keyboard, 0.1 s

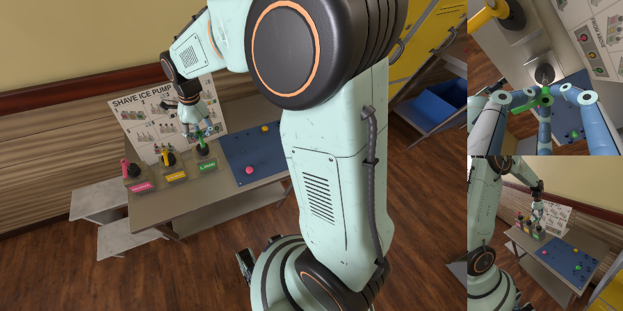R -124 487 414, 0 100 0, 60 0 80, 17, tips 0 -15 146, 14 8 146, -16 9 146. Base. Head -21 57. Camera 703, 0 84 55, 100 0 0

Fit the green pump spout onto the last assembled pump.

> f5 x15
